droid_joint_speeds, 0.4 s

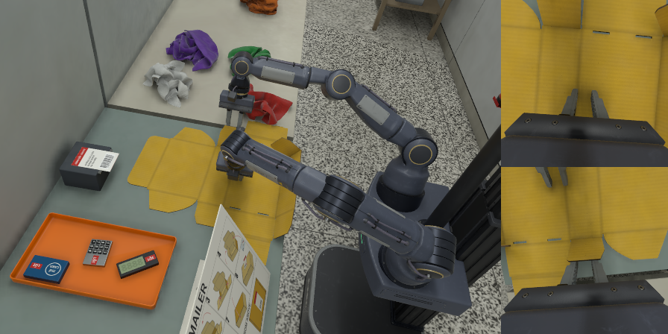R joints 2 65 22 25 -24 93 -85, 674 -170 57, -1 28 -96, 100 3 0, 25. L joints -4 60 25 54 -22 69 -64, 621 9 17, 2 -35 -94, -100 -3 -1, 25. Torso joints 387. Base. Camera 515 831 958, 5 -68 -73, -97 -20 11

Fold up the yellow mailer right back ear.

[-0.13, 0.03, 0.03, 0.03, 0.06, -0.06, 0.15, 0.77, 0.00, 0.00, 0.00, 0.00, 0.00, 0.00, 0.00, 0.78, 0.000, 0.000, 0.000, 0.000]
